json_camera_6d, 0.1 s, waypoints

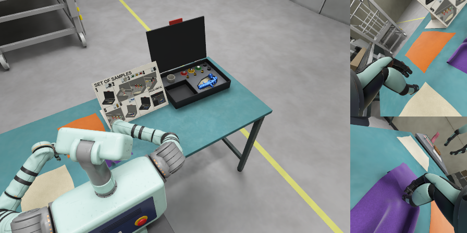R -372 215 1373, 0 67 75, -87 36 -32, 0, tips 13 36 102, 17 47 104, 3 47 103. L -579 194 1210, 0 66 75, 39 69 -61, 32, tips 12 -18 104, 18 -62 105, 3 -62 105. Base. Camera 1180, 0 -66 -75
{"right": {"position": [-0.372, 0.215, 1.373], "rotation": [0.486, 0.651, -0.582, -0.874, 0.363, -0.324], "gripper": 0.000, "thumb": [0.013, 0.036, 0.102], "index": [0.017, 0.047, 0.104], "middle": [0.003, 0.047, 0.103]}, "left": {"position": [-0.579, 0.194, 1.210], "rotation": [0.921, -0.290, 0.259, 0.389, 0.690, -0.611], "gripper": 0.032, "thumb": [0.012, -0.018, 0.104], "index": [0.018, -0.062, 0.105], "middle": [0.003, -0.062, 0.105]}, "base": [0.000, 0.000, 0.000]}

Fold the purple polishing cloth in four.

{"right": {"position": [-0.373, 0.215, 1.373], "rotation": [0.479, 0.655, -0.585, -0.878, 0.355, -0.321], "gripper": 0.000, "thumb": [0.014, 0.049, 0.097], "index": [0.017, 0.036, 0.100], "middle": [0.003, 0.043, 0.102]}, "left": {"position": [-0.578, 0.194, 1.211], "rotation": [0.924, -0.283, 0.257, 0.382, 0.700, -0.603], "gripper": 0.031, "thumb": [0.012, -0.018, 0.104], "index": [0.018, -0.062, 0.105], "middle": [0.004, -0.062, 0.105]}, "base": [0.001, 0.000, 0.000]}
